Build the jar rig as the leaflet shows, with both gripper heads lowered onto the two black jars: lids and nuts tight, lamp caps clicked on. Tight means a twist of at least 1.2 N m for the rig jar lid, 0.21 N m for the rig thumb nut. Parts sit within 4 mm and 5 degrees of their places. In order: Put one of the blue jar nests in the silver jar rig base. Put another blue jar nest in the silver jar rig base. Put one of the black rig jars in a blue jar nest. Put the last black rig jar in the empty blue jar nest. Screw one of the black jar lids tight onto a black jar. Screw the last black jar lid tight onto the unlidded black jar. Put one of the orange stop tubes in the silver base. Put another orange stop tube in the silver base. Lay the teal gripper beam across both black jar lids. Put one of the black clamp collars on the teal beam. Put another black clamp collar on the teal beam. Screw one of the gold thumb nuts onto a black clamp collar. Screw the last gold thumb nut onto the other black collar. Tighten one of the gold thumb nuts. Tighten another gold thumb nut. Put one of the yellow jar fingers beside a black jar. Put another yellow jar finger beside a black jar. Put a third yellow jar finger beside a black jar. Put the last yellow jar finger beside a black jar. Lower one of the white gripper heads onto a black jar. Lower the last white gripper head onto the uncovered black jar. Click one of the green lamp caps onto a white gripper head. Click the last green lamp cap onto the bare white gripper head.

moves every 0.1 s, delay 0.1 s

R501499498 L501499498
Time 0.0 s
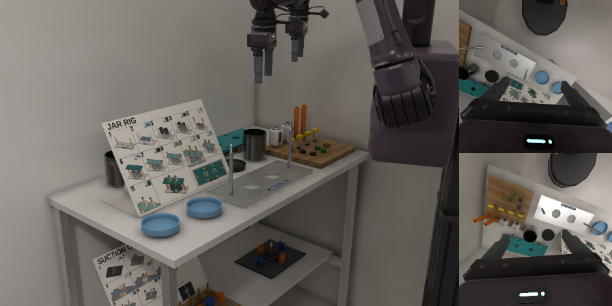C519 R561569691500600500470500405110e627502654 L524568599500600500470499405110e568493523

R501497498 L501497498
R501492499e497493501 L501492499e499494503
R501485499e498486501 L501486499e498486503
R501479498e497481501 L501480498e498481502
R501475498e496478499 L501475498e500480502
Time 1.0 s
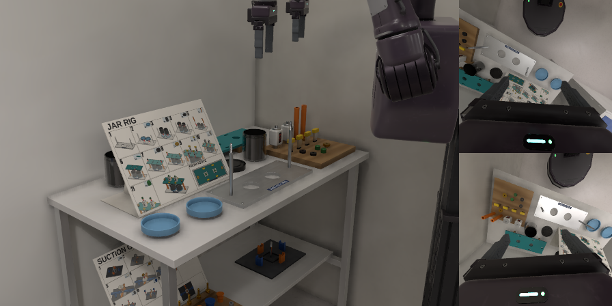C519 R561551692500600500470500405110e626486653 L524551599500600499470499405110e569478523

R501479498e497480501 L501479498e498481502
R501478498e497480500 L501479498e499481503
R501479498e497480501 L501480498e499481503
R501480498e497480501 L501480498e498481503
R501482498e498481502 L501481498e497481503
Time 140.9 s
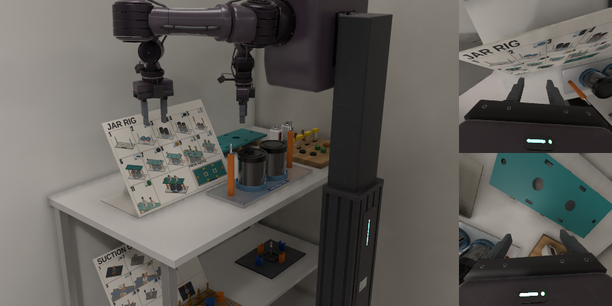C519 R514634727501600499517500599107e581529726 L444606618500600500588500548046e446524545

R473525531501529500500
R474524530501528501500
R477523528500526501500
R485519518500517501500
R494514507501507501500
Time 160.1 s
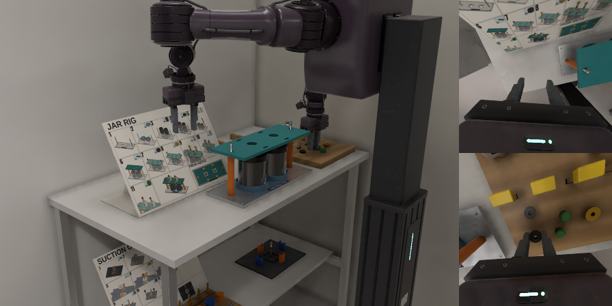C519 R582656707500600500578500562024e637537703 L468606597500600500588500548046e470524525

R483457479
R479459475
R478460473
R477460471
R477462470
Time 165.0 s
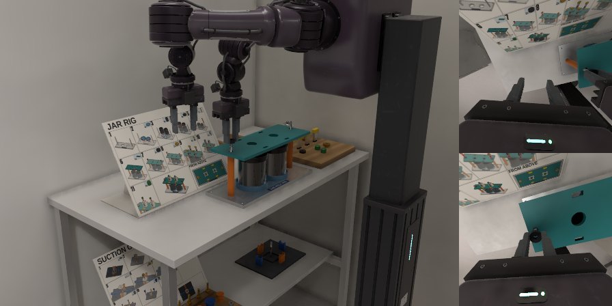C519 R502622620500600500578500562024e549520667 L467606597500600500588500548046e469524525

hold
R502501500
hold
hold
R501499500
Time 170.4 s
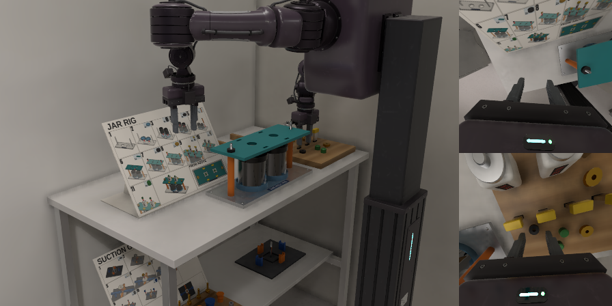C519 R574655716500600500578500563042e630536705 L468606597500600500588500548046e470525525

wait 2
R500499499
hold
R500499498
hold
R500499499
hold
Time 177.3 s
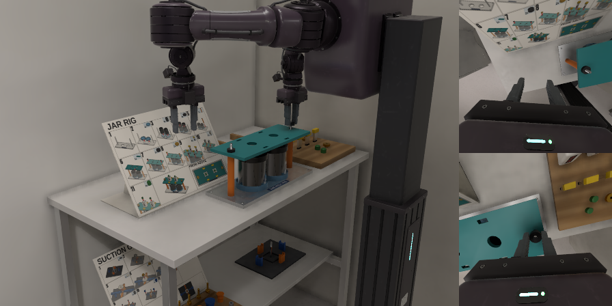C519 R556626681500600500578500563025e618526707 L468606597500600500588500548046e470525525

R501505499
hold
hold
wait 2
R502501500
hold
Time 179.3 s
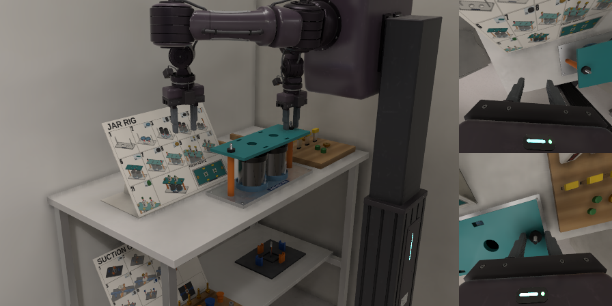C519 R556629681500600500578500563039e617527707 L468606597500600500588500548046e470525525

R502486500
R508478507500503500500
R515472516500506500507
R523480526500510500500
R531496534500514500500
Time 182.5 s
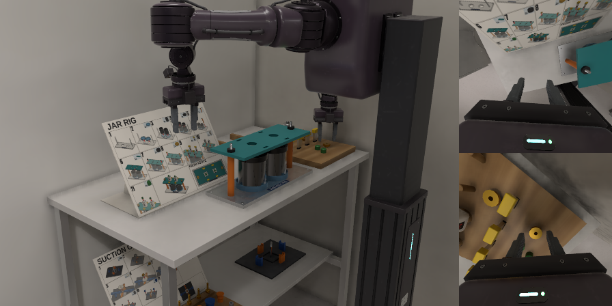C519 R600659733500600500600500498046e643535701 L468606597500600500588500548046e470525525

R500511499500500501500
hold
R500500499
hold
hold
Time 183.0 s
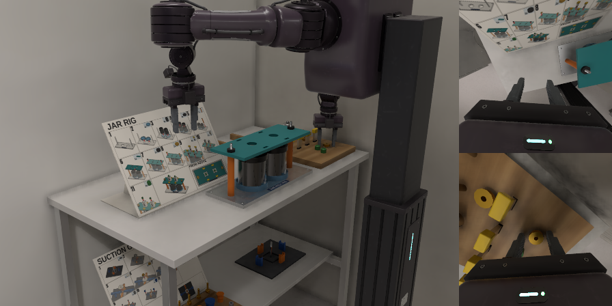C519 R600663733499600500600500497046e640537702 L468606597500600500588500548046e470525525

R500499499500500500466
hold
hold
hold
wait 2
R500498499 L500499498500499500496
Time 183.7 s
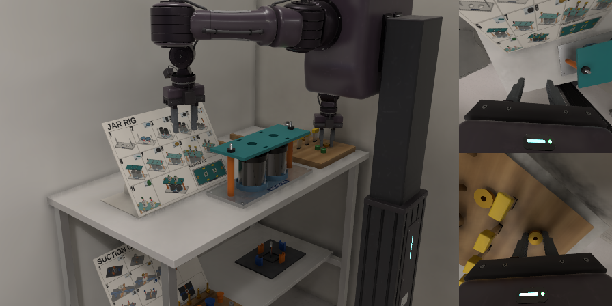C519 R600663733500600500600500497029e640538702 L468606597500600500588500548046e470525525

R500491498 L499499498500492500500
R498482496 L498500497500485500500e500493502
R491471488500501500500 L498500496500479500500e500490500
R484464478 L498499495501476500500e501490499
R478463471500501499500 L497500495500475500500e501486501
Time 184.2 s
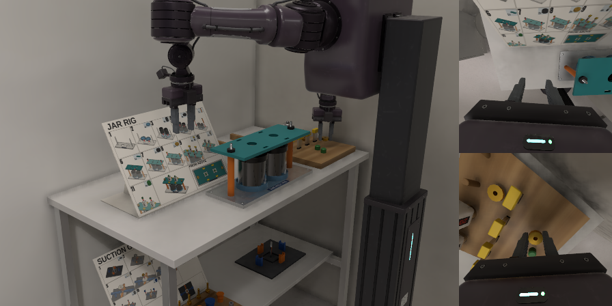C519 R597654729499600500600501497029e644535701 L467606597500600500572500569042e470523525

R475465468 L496500495500474500500e501486503
R474465467500502500500 L496499496500474500500e501489501
R473465467 L497499496500475500500e501488502
R474467466 L497500496500475500500e500495501
R473468466499501500500 L497499496500474500500
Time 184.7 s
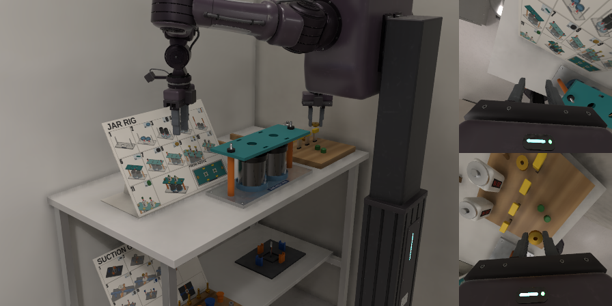C519 R583635712499600500600501494029e648530699 L465606595500600500531500595042e471516524

R471471464499502500500 L497500496500474500500
R471475462500502499500 L497500496500475500500
R470479461 L497500496500475500500e500501499
R468482461500501500500 L497500496500474500500e500500499
R467486459499502500500 L497499496500474500500e500501499
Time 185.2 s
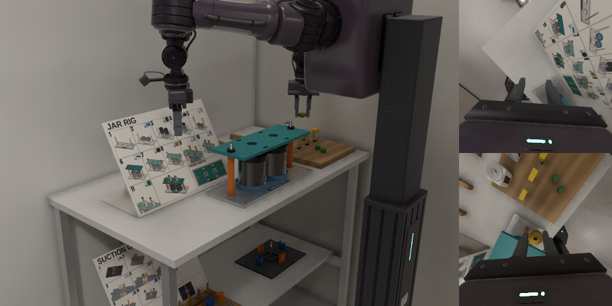C519 R568622694500600500600500492029e636528704 L463606593500600500487500599042e471517523

R468491458499502500500e449489506 L497499496500475500500e500502500
R467495458500502500500e445487502 L497499496500475500500e500500498
R467496458500502500500e443486498 L497499496500474500500
R467497458e442490492 L498499496500474500500
R467497459500502501500e447496489 L498500496500475500500
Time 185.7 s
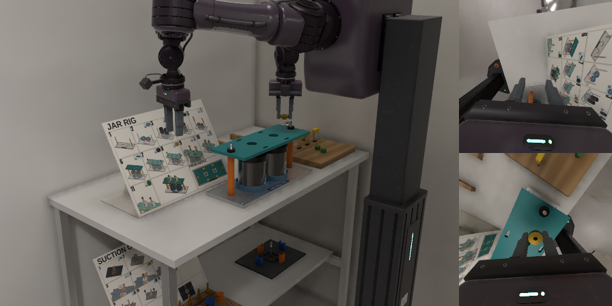C519 R549617672500600500599500488029e608522706 L461606592500600500441500581042e471517521

R467496458e448499484 L498500497500475499500e500496500
R468496458499502500500e447492478 L498499497500475500500
R468497459499502500500e449491473 L498498498500478500500
R467497459500502501500e454496472 L500499497500482500500
R467497458e456493467 L501499499500490500500
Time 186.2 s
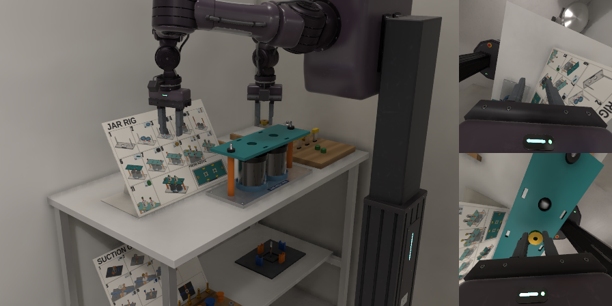C519 R528616647500600500599500484029e578518696 L458606590500600500409500542042e472517520

R468497459500501500500e459493464 L502499500500497500500
R468497460500502500500e464500464
R468496460e468503463
R469497461500501501500
R472498463500502501500
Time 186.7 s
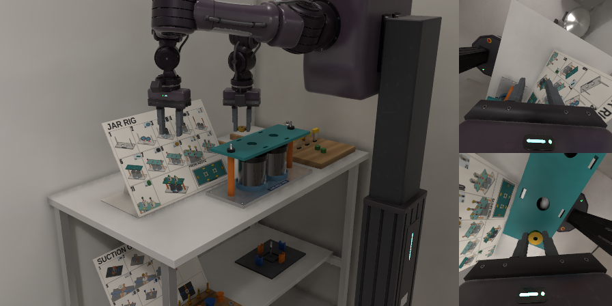C519 R508614624501600500598499482029e556517676 L458606589500600500407500536042e472517520

R481503474
R492508488
R498506497 L502499501
hold
R502500501
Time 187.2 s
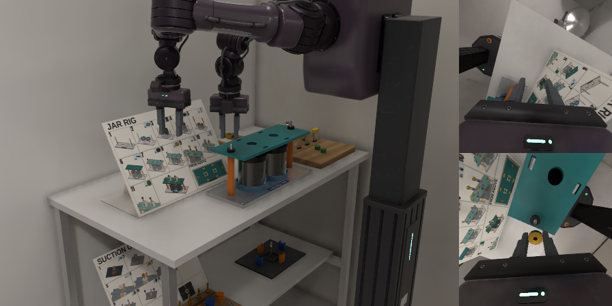C519 R500617615500600500598500480029e548520664 L458606590500600500407500536042e472517520

hold
hold
hold
R503499501
hold
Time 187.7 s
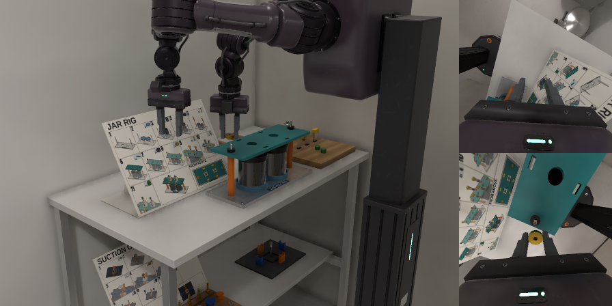C519 R500617615500600500598500480029e548520664 L458606589500600500407500536042e472517520

hold
hold
hold
hold
hold
hold
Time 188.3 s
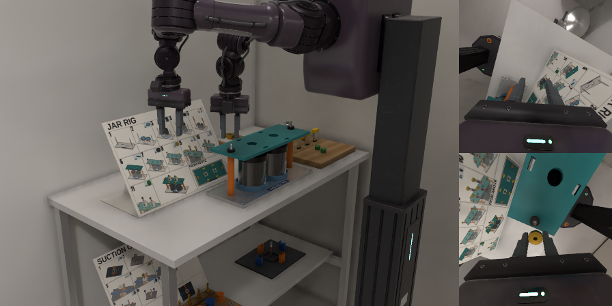C519 R501617615500600500598500480029e548520665 L458606590500600500407500536042e472517520

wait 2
R503503505
R504507509
R504508511
R503507510
R503505506
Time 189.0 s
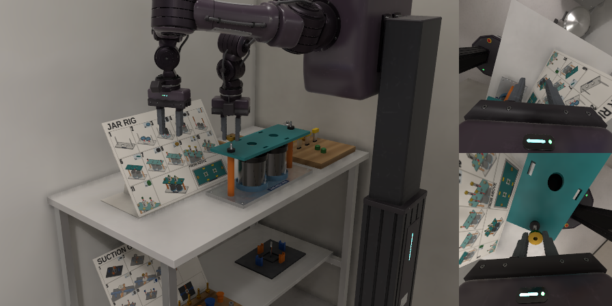C519 R501620618500600500598500480029e549521667 L458606590500600500407500536042e472517520

R502503502
R501503500
R501504499
R502503499
R502502500
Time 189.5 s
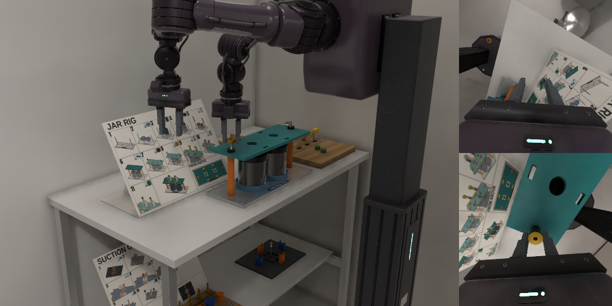C519 R502622620500600500598500480029e550523667 L458606589500600500407500536042e472517520

R502501501
hold
hold
R502501500
R502503500
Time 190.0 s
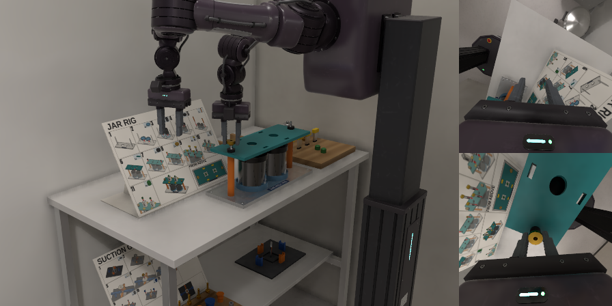C519 R502623620500600500598500480029e550523667 L458606590500600500407500536042e472517520

R502504501
R502504501
hold
hold
R502499501
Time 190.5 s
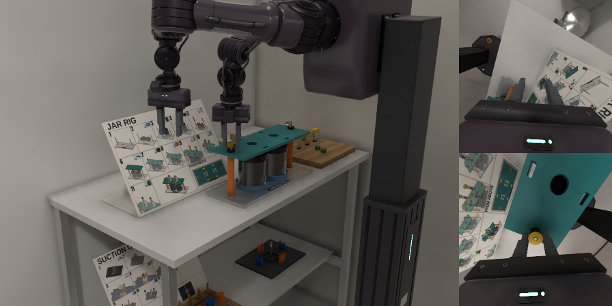C519 R502625619500600500598500480029e549525667 L458606589500600500407500536042e472517520

hold
R502500501500500500515
R502500501500500500514
hold
R502499500
R502497499
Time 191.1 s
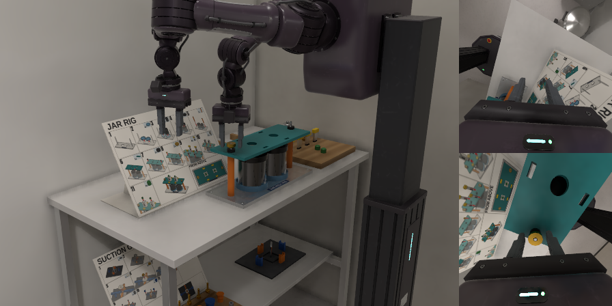C519 R502626620500600500598500480044e549525667 L458606590500600500407500536042e472517520

R502491500
R504485504500499500503
R512483518500495500500e510484515
R520485533500491500500
R525491542500489500500
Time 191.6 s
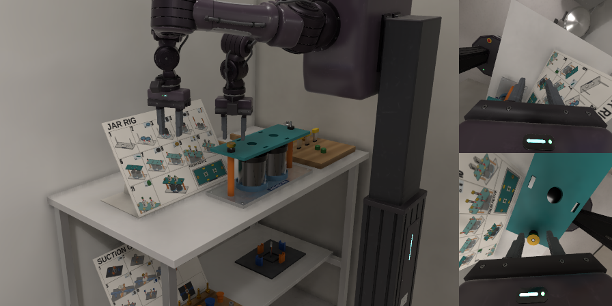C519 R505619625500600500599500485046e552520671 L458606589500600500407500536042e472517520

R528496545500488500500
R528498546500487500500
R527499545500487500500e533488528
R528499545500487499500
R528498545500487499500
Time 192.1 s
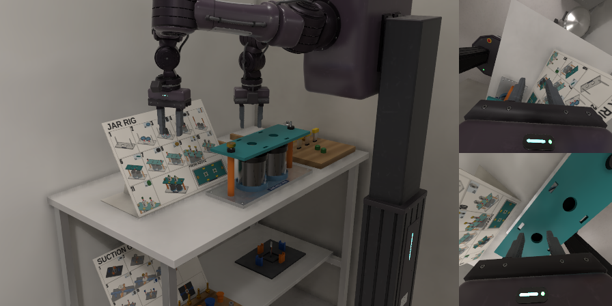C519 R520618650500600500600500509046e569514689 L458606590500600500407500536042e472517520

R528499545500487500500
R528500546500488500500
R528500546500488500500e537493515
R527502546500487500500e535495512
R527504545500487500500e537509513
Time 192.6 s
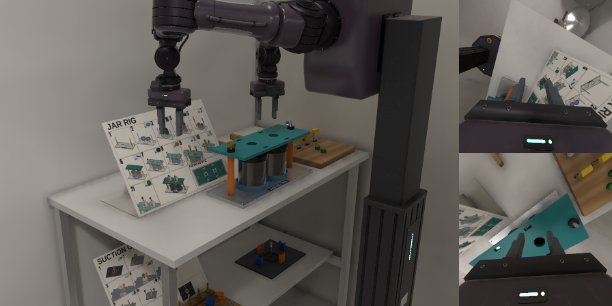C519 R535618675500600499594500533046e591509700 L458606590500600500407500536042e472517520

R527507544500487500500e541520514
R528510545501487500500e537522510
R527511545501488500500e532517506
R527513543500488500500e529516504
R526515543500488500500e523515502
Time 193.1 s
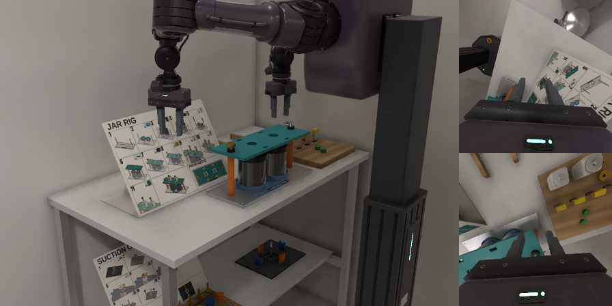C519 R549623700500600499584501555046e613517706 L459606590500600500407500536042e472517520

R526517543501488500500e518511500
R526517542501488500500e515514500 Le499500503
R525516542501488500500e512514500
R526518542500488500500e507513500
R526518542500487500500e503512500
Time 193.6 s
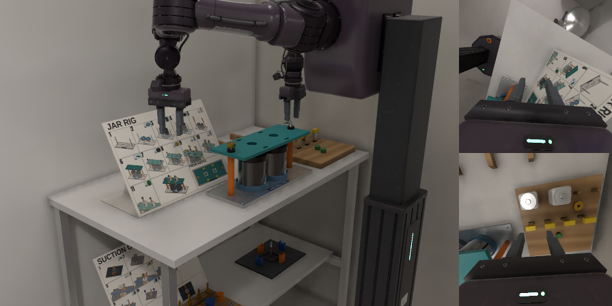C519 R562632721500600500571500571046e625525706 L458606590500600500407500536042e472517520

R525517542501487500500
R525517542501488500500
R524517541500488500500e492514501
R522522536500490501500e488517500 Le499498503
R518526529501492500500e481519500
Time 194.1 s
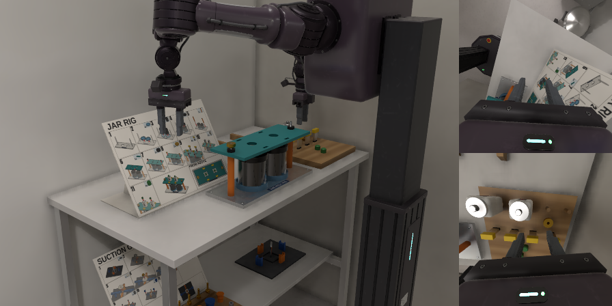C519 R576642745501600499552500586046e625531706 L459606590500600500407500536042e472518519

R511524517501495500500
R504520504
R500509499
hold
hold
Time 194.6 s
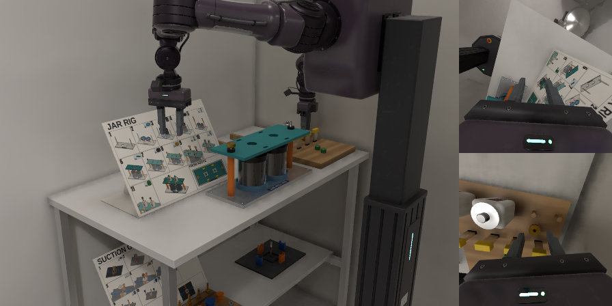C519 R582654754500600499545500589046e619538706 L459606590500600500407500536042e472517520

R501499499
hold
R500500499500499500500
hold
hold
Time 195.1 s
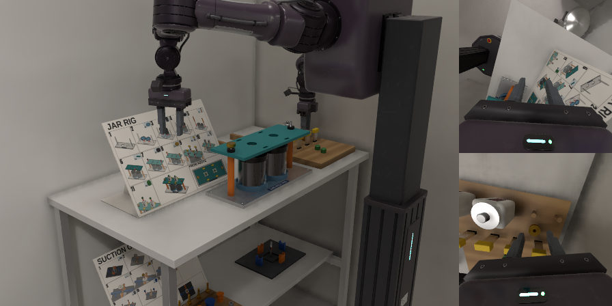C519 R582654754500600500544500590046e618538706 L459606590500600500407500536042e472517520

hold
hold
R501498498
R500498498
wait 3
R501503498
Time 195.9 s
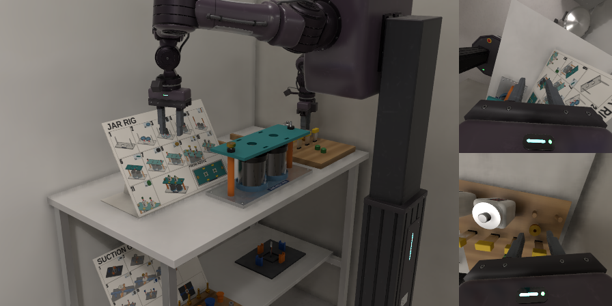C519 R581653754500600500544500590046e619538706 L459606590500600500407500536042e472517520

R501509498
R500516498
R500519498
R500516498
R501511498
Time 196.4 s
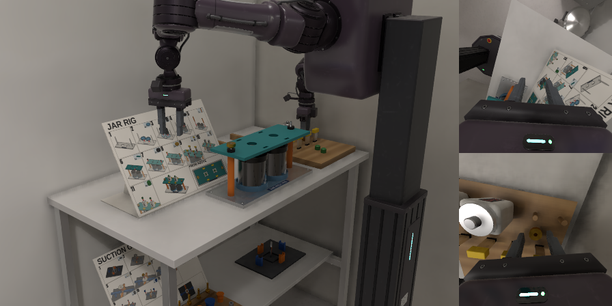C519 R581660753500600499544500590046e615542705 L459606590500600500407500536042e472517520

R500505498501500501500
hold
hold
hold
R501499499500500500466
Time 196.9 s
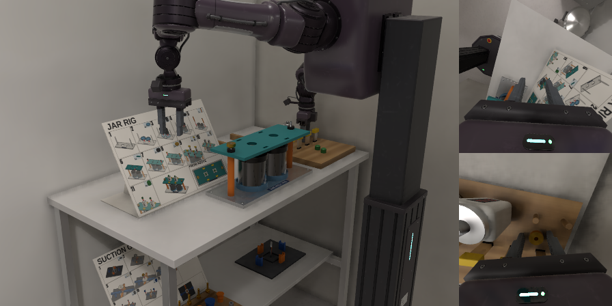C519 R581663753500600500544500590046e615544705 L459606590500600500407500536042e472517520

hold
hold
hold
hold
hold
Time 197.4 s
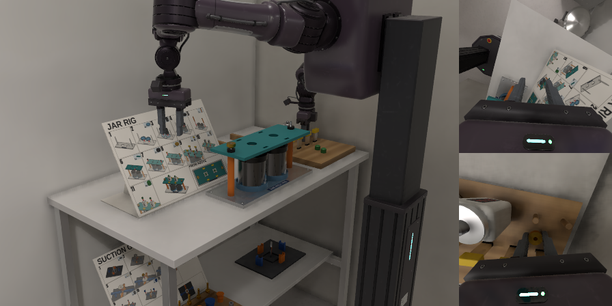C519 R581663753500600500544500590027e615544705 L459606590500600500407500536042e472517520

R500498499 L502499500500499500500
R500491499 L507500504500496500500
R500483499 L515502509500492500500
R500470496500498500500 L527504517500486500500
R499460490500493500500 L538505525500480500500
R494460479500484500500e522478501 L543506529500477500500
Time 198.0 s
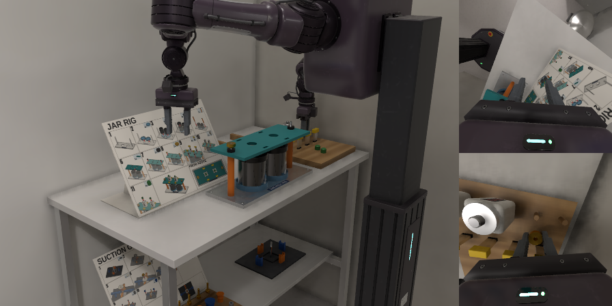C519 R581656753500600500543500590027e619539706 L465607595500600500403500524042e471517524

R490465469499475500500 L544506530500476500500
R487471462499468499500 L544506530501475499500e495495545
R485476457500465499500 L544506530501475499500e498492549
R485478455500464500500 L542506529500476500500e499498549
R486478455499464500500 L539506526500478500500e501505545
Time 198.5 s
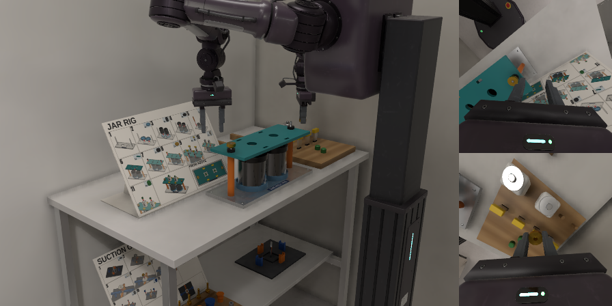C519 R575638736500600501495499600027e630528705 L489611611500600500402500478042e467515546

R486479455499464500500 L527509517501485499500e502509530
R484479455500464500500e499499500 L513512507501492499500e501508515
R484478455500465500500 L504508501
R485478455500465499500
R484478456500464500500
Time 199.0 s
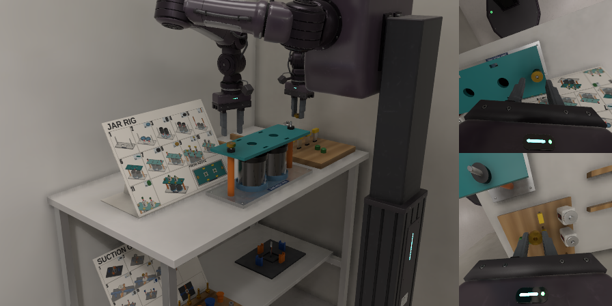C519 R566627712500600500432500573027e633525705 L502615620500600500410500456042e468518561

R485478456499464500500
R486479457499466500500e479485502
R487482461500469500500e475484501
R491493473500478499500
R496503486500489500500
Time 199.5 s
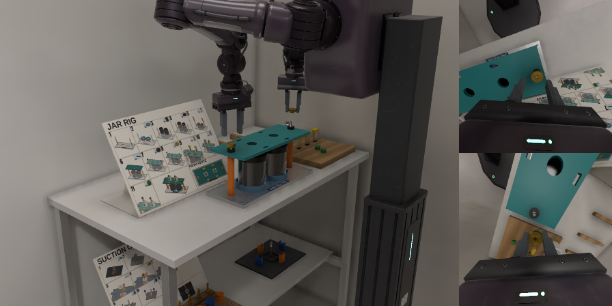C519 R558616689499600500401499515027e624518706 L502615620500600500410500456042e468518561

R499505494
hold
R501499499499500500500
hold
hold
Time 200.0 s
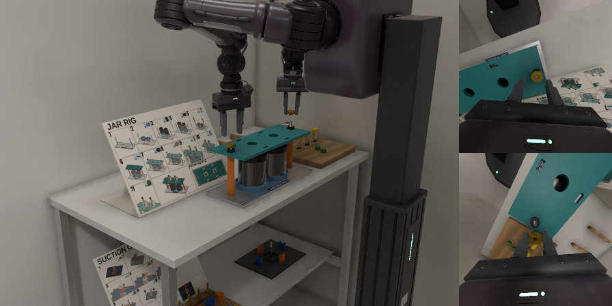C519 R557617685500600499400500505027e621518706 L502615620500600500410500456042e468518561

hold
hold
R500500499501500500500
hold
hold
